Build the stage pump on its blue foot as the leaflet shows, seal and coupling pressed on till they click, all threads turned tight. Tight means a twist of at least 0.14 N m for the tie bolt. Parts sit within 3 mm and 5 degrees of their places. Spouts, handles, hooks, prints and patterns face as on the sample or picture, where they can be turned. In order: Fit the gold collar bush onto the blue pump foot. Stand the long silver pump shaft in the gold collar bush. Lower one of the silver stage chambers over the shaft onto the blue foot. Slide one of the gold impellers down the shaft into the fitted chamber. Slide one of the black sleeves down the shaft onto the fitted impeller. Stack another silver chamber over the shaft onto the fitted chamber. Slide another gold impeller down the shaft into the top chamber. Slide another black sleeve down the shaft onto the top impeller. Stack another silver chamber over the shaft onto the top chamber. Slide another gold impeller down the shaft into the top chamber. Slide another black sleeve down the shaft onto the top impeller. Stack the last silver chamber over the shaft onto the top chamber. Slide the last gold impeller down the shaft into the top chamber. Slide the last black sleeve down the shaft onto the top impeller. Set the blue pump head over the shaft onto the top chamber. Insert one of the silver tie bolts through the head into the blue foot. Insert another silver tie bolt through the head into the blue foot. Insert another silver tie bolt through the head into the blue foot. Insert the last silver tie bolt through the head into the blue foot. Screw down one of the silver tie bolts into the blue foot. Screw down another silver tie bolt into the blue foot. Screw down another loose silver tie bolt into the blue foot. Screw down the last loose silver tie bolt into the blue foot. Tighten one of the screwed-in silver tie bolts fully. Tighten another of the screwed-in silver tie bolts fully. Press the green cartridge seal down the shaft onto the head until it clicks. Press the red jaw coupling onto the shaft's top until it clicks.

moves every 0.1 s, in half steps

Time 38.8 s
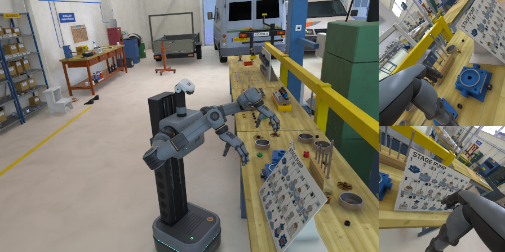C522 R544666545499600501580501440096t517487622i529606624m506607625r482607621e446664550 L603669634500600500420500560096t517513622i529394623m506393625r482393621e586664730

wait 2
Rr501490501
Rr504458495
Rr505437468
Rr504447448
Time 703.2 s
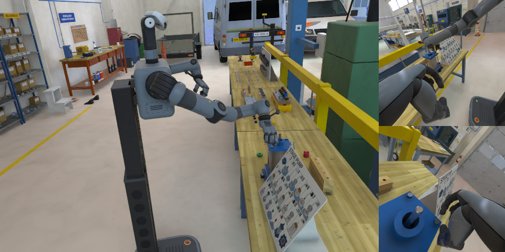C522 R597675588500600493507493401010t513527607i526564609m506543569r487540562e523613564 L506635697472590468425500566010t518472608i526435609m506456574r487460567e417594712

Rt504500500m500500505r500500504
R500500500500494500500r500501503
R503500499500462500500t502501500i500499500
R505502496500428500500
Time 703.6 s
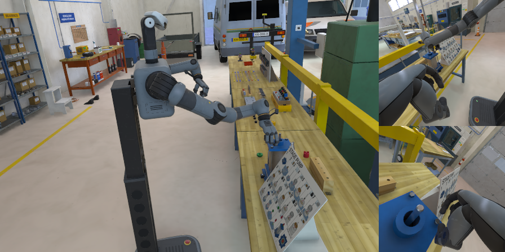C522 R598675588501600493519493402010t517528607i526565609m506543574r487540566e523616560 L506635698472590468425500566010t518472608i526435609m506456574r487460567e417594712

R501502494499410502500
R500502493499404502500e475546388
R500502496502404501500
R501502498502404501500
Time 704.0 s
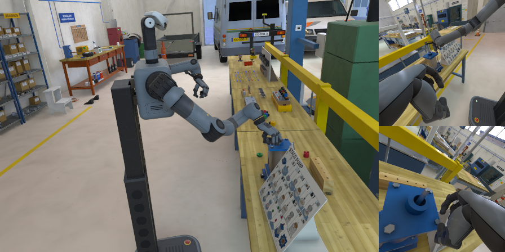C522 R599675587504600495577493436009t517528608i526564609m506543574r487541567e518626536 L506635697472590468425500566010t518472608i526435609m506456574r487460567e417594712

R503502499500404500500
R504508500500408500500e492482403
R503510499503440499500
R501510498
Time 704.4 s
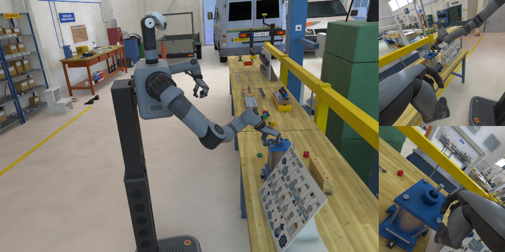C522 R599677587506600498599493492009t517528608i526564609m506543574r487541567e516624517 L506635697472590468425500566010t518472608i526435609m506456574r487460567e417594712

R502510501502496501500
R502510504t500501500i500498500
R503510502t500504500i500495500
R504510500
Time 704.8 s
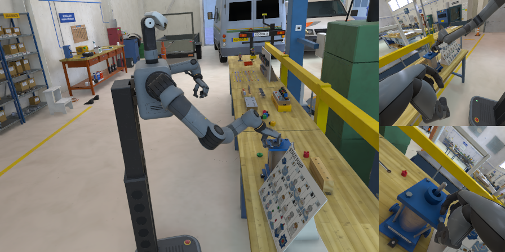C522 R599679587506600498600494494007t517529608i525563609m506543574r487541567e516624518 L506635698472590468425500566010t518472608i526435609m506456574r487460567e417594712

R504506498500504500500i500495500
R501500498500506500500t500499500i500495500
R501500498500508500500t500497500i499495500
R500502500500508500500t500499500i500499500
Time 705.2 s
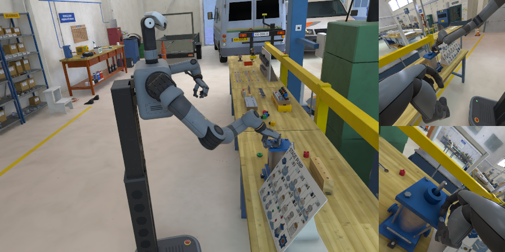C522 R600680587506600498599494490003t517530608i525557609m506543574r487541567e516625519 L506635697472590468425500566010t518472608i526435609m506456574r487460567e417594712

R500502500500508500500t501506497i500495496m500500499r500500499
R498502499500508500500t501513495i499490493m500500497r500500497
R498500499500524500500t502514494i499488492
R497500498500542500500t501510496i499491494m500500497r500500497
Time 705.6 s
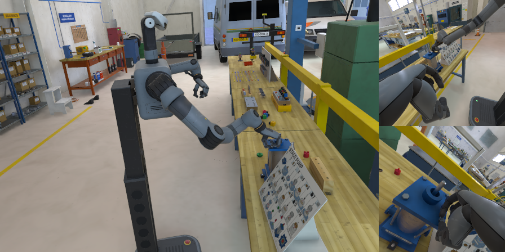C522 R600680587506600498598494480002t516532607i525557609m506543572r487541564e516626522 L506635697472590468425500566010t518472608i526435609m506456574r487460567e417594712

R497500498500550500500t503512495i499488493m500500497r500500497
R497500498500552500500t504514493i499486491m500500497
R497500498498552499500t505516492i499484489m500500497r500500497e509500556
R497500498498552499500t506519490i499482487m500500497r500500497
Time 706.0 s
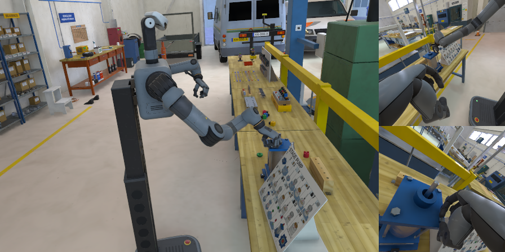C522 R599680587505600496583494445001t514532607i525556608m506544569r487541561e517627533 L506635697472590468425500566010t518472608i526435609m506456574r487460567e417594712

R496500500500552500500t507521489i499481486m500500497
R496500500500550500500t508522488i499480485m500500497r500501497
R496500500500532500500t508524487i498478484
R496500500500512500500m500501498
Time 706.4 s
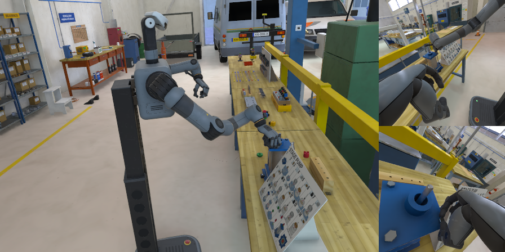C522 R599680587503600494561493421000t513534607i525556609m506544565r487542558e518626545 L506635698472590468425500566010t518472608i526435609m506456574r487460567e417594712

Rt509523486r500501499
R497502498500500500500
hold
Rt508519489i499481486
R497500498t503508497i499492496
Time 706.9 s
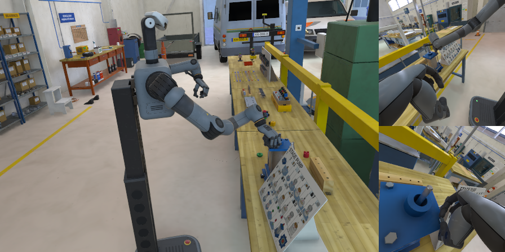C522 R599679587503600494560493420000t513534608i525556609m506545564r486543557e518626545 L506635697472590468425500566010t518472608i526435609m506456574r487460567e417594712

R497498498t500499500i500501500
R496492500
R496488500t500497500i500502500
R497482501t500497500i500502500
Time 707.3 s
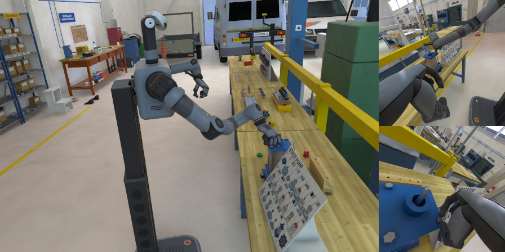C522 R598678587503600494560493420002t513532608i525557610m506545564r486543557e518626545 L506635697472590468425500566010t518472608i526435609m506456574r487460567e417594712

R499476502t501494500i501506500m500500501r500499501
R502482501t503495500i501508500m500499505r500499505
Rm500500506
Rt503499500i500503499m500500506r500499505
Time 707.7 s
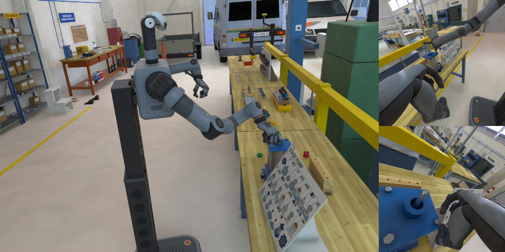C522 R598675587503600494560493421010t515527608i526565610m506544569r487541561e518626544 L506635697472590468425500566010t518472608i526435609m506456574r487460567e417594712

Rm500500506r500499505
Ri500499500m500500505r500499505
R499502502500490500500t501501500
R499504502500482500500
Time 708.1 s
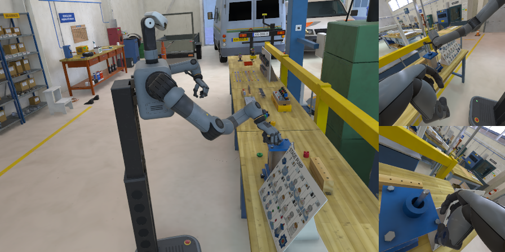C522 R598675587503600494564493424010t517528608i526565609m506544574r487540566e518626544 L506635697472590468425500566010t518472608i526435609m506456574r487460567e417594712

R498506499500482500500
R500508500500488500500
R501510498500494500500
R500512500
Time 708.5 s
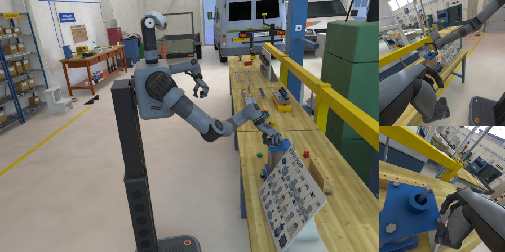C522 R598677587504600494570493429009t517528608i526564609m506544574r487540566e517627541 L506635697472590468425500566010t518472608i526435609m506456574r487460567e417594712

R500512500
R500512500t500501500i500497500
R501510498t500504500i499495500
R502508497i499495500
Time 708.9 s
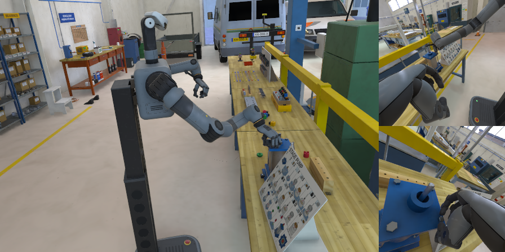C522 R598679587504600494570493429006t517530608i525561609m506544574r487540566e517627541 L506635697472590468425500566010t518472608i526435609m506456574r487460567e417594712

R501504498500502500500i499494500
R500502500500504500500t500502500i499494500e503494502
R500502500500506500500i500497499
R498502499500508500500t500498500
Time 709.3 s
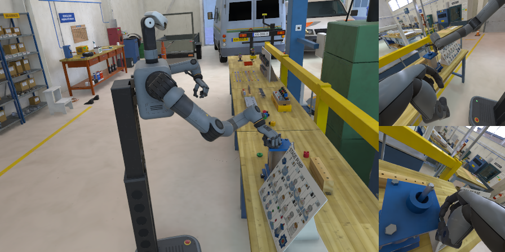C522 R599680587504600494567493426002t517532608i525557610m506544574r487540566e518626542 L506635697472590468425500566010t518472608i526435609m506456574r487460567e417594712

R498502499500508500500t501506497i499492495m500500499r500500499
R500500500500510500500t503515492i499484489m500500497r500500497
R499500502500526500500t504523487i499478484
R496500502500542500500m500500497r500500497
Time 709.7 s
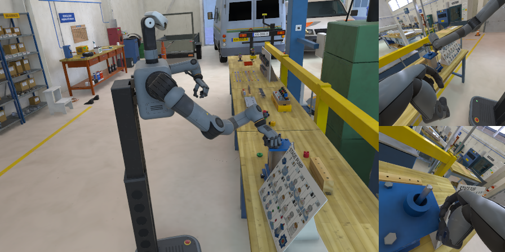C522 R599680587503600494556493417001t516533607i525556609m506544572r487540564e518625546 L506635697472590468425500566010t518472608i526435609m506456574r487460567e417594712

R496500502498534499500t505523487i498478484m500500497r500500497
Ri498477483m500500497
R496500500500504500500m500500497r500500497
Rm500500497r500500497
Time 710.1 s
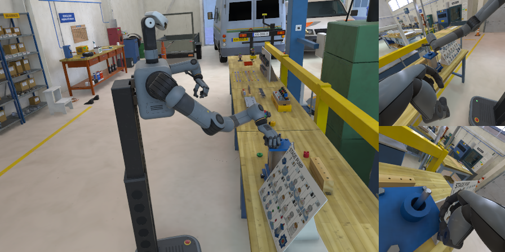C522 R599679587502600493546493411000t514533607i525556610m506544568r487540560e519623552 L506635697472590468425500566010t518472608i526435609m506456574r487460567e417594712

R497502498500502500500
R496502500500518500500t507523486i498477482m500500497r500501498
R496502500500536500500
R496502500500532500500
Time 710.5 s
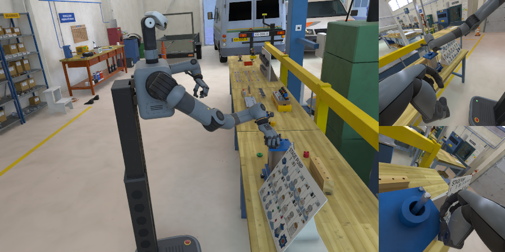C522 R599679587502600493531492405000t513534607i525556610m506544565r487541558e520621557 L506635697472590468425500566010t518472608i526435609m506456574r487460567e417594712

Rt509523485m500501498r500501499
R494502499
hold
R494502499500502500500
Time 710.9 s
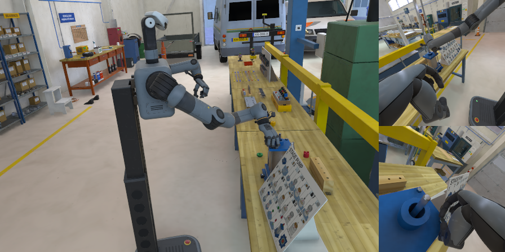C522 R599679587502600493529492404000t512534607i525556610m506545563r487542557e520620559 L506635697472590468425500566010t518472608i526435609m506456574r487460567e417594712

R494502499500518500500
R493502500502534501500
R493502500501528503500e511466537
R491502499499512502500t513523485r500501499
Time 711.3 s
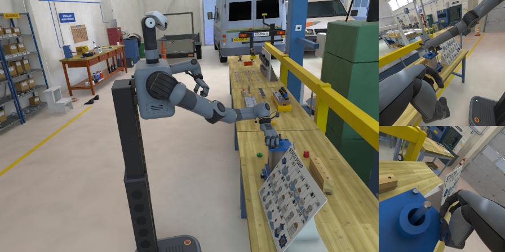C522 R599679587500600493513493401000t510534607i525556610m506545563r487542557e522614566 L506635697472590468425500566010t518472608i526435609m506456574r487460567e417594712

R491502499500504500500
hold
Rt511519489i499481486
Rt505508496i500492495
Rt500499500i500501500
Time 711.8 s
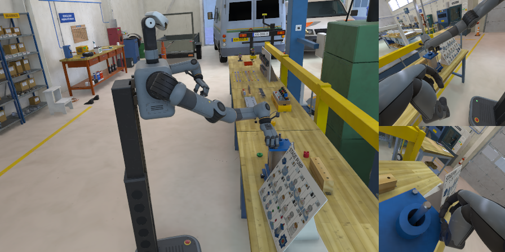C522 R599679587500600493512493401000t510534607i525556610m506545563r486543556e522614566 L506635697472590468425500566010t518472608i526435609m506456574r487460567e417594712

hold
Rt500497500i500502500
Ri500502500
Rt501494500i501506500m500500501r500499501
